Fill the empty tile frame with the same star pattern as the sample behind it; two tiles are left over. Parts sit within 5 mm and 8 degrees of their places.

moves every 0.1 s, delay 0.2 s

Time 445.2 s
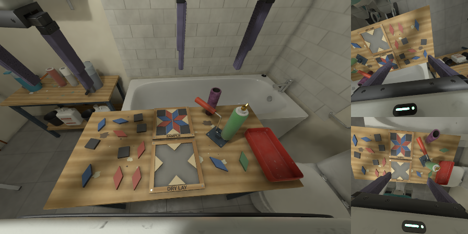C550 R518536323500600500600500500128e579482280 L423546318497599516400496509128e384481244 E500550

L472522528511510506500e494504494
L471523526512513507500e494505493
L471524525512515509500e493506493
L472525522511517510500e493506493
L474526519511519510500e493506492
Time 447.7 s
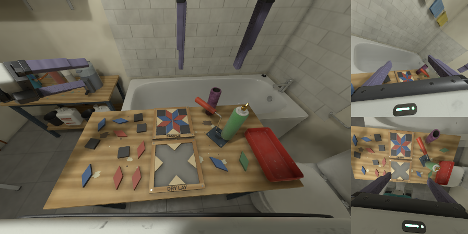C550 R518536323500600500600500500128e578482280 L424557340568528568568442456128e360524222 E500550

L510545479509526526500e499517515
L504548480507525526500e500516516
L497549481506524527500
L490548483505523526500
Re500500500 L485546485503522525500e502513517
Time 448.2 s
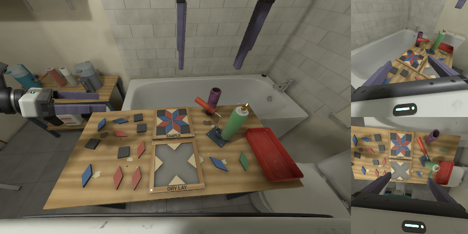C550 R518536323500600500600500500128e578482280 L428582329574555539554485417128e360534231 E500550

L480543488502520525500
L476539491501519525500
L473536492500518524500
L471529495500516522500e503505516
L469524497499514521500e503502515
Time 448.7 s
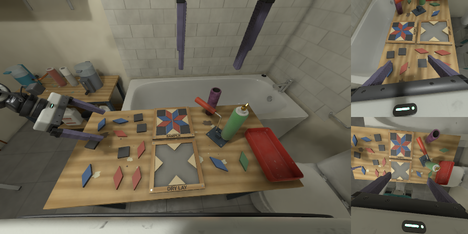C550 R518536323500600500600500500128e578482280 L419603323556581518524505403128e361541240 E500550

L469519498498513520500
L470515499498511519500
L472511500498510517500
L474508501498508515500
L477505502499507513500
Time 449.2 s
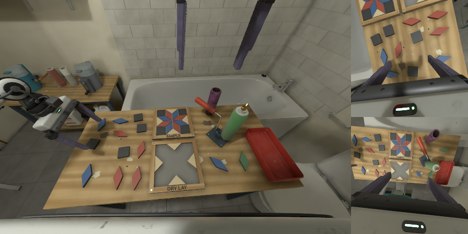C550 R518536323500600500600500500128e578482280 L402614322525597505496506400128e363543247 E500550

L481502502499506511500
L484501501499505509500e502498507
L487501501499503507500e502497507
L491500501499502505500
L495500501499501503500
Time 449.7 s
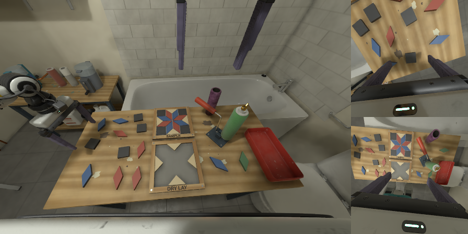C550 R518536323500600500600500500128e578482280 L391616322504600501483502401128e364543251 E500550

hold
L499500500500500501500
hold
hold
L500512500501500500460
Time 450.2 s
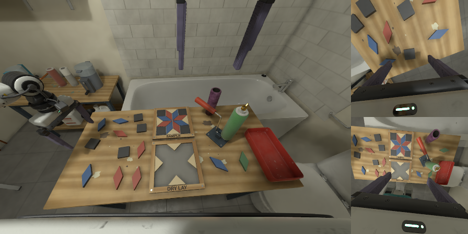C550 R518536323500600500600500500128e578482280 L389616323500600500482500402128e364543252 E500550

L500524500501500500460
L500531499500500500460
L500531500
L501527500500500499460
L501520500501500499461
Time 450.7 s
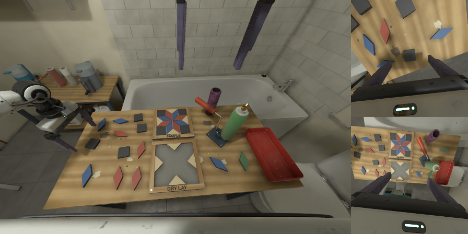C550 R518536323500600500600500500128e579482280 L389626323500600500482500402111e365546253 E500550

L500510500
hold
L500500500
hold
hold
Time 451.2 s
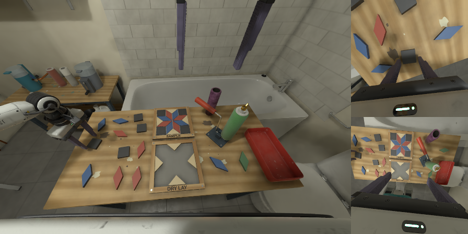C550 R518536323500600500600500500128e578482280 L389633323501600501482501402062e365548253 E500550

L488488505499497500500
L475479510499494500500
L466484513500492500500
L462497514500491501500
L462507516500490501500
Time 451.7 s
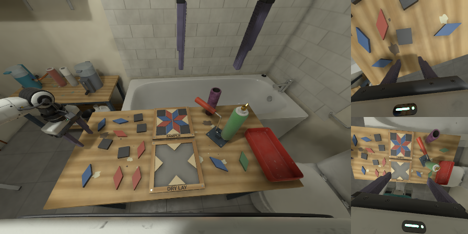C550 R518536323500600500600500500128e578482280 L380628326501600500489500401062e365546253 E500550

L464512515500491500500
L471513512500493500500
L480511508501495501500
L490506504501497501500
L496502501
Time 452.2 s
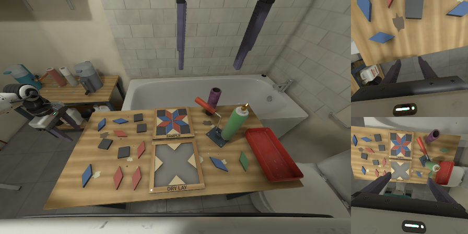C550 R518536323500600500600500500128e579482280 L364632333501600500503499400062e368549260 E500550

hold
hold
L510489498500502500500
L522479495500503500500
L531480492500504501500
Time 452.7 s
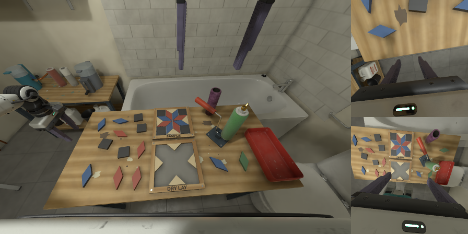C550 R518536323500600500600500500128e579482280 L364632333500600500504500400062e368549259 E500550

L537488491500506500500
L542497490499507499500
L544503489499507500500e500498501
L545508488500506500500
L544510489500506499500
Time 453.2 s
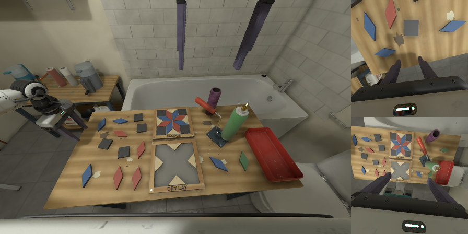C550 R518536323500600500600500500128e579482280 L384626328499600500493500400062e366546256 E500550

L539512490499506499500
L534512492500505499500
L526510494500504499500
L517507496500503500500
L509505498
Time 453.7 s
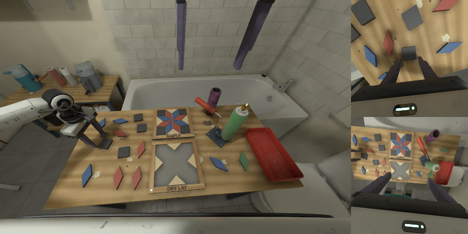C550 R518536323500600500600500500128e578482280 L405632323500600500483500401062e368549259 E500550

hold
hold
hold
L499507500
L499513500
L500511500
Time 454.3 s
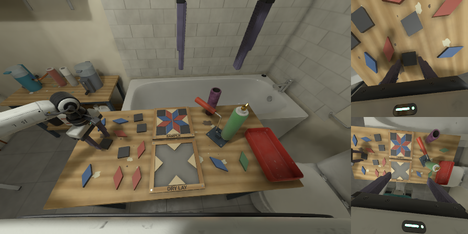C550 R518536323500600500600500500128e578482280 L406635322500600500482500402062e368550259 E500550

L500506500500501500487
L500503500
L501502500
hold
hold
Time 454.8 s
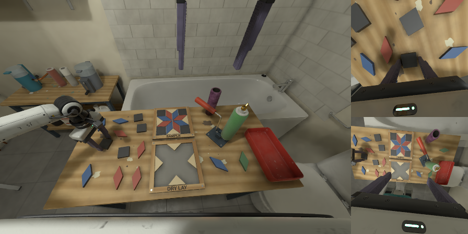C550 R518536323500600500600500500128e579482280 L406638322500600500481500402053e369552260 E500550

hold
L500500500500500500495
hold
L501498500
L506487499500499500500
L514474498500498500500
L526471497500497500500
L538475496500496499500
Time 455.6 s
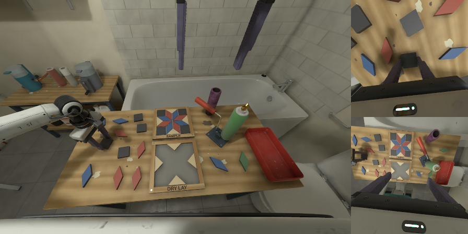C550 R518536323500600500600500500128e579482280 L409633322500600500483500401053e369550260 E500550

L546483495499495500500
L551490494499495500500
L553496493500495500500e520507527
L554500493500494499500e524509528
L554503494500494499500e527511528
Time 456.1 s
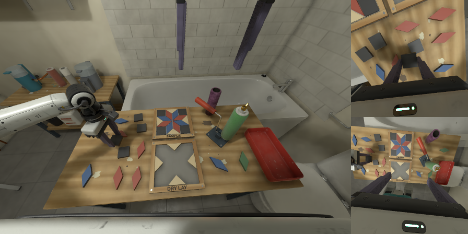C550 R518536323500600500600500500128e578482280 L431624319500600500491500400053e376553271 E500550

L553504494500494500500
L553505493500494500500
L552507494500495499500
L549510494500496499500
L544511494500496500500
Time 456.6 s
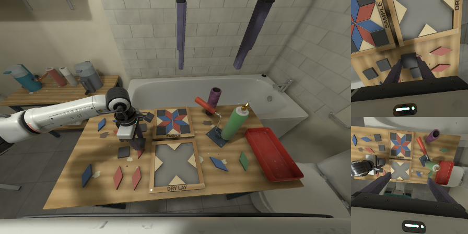C550 R518536323500600500600500500128e578482280 L460626316499600500502500400053e394559287 E500550

L534510495500497500500
L522509498501498499500
L511505499
hold
L500500500
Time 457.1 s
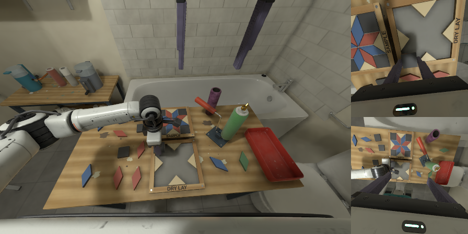C550 R518536323500600500600500500128e578482280 L479632314500600500508500400053e407564292 E500550

hold
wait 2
L500503500
L500507500
L500509500
L500508500
